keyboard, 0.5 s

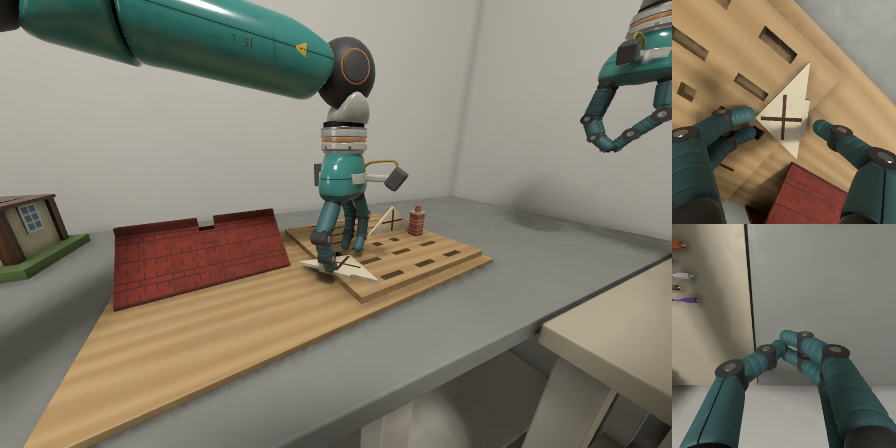R 463 -14 398, -1 100 2, -48 -3 88, 0, tips 0 -5 144, 12 4 146, -12 4 146. L 10 149 308, 0 100 0, -43 0 -90, 61, tips 0 40 138, 12 -38 139, -12 -38 139. Base. Head -9 18. Camera 187, 0 31 95, 100 0 0

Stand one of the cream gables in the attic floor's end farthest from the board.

L> f12 x4 thumb 0 -2 -3 index 0 4 -6 middle 0 4 -6
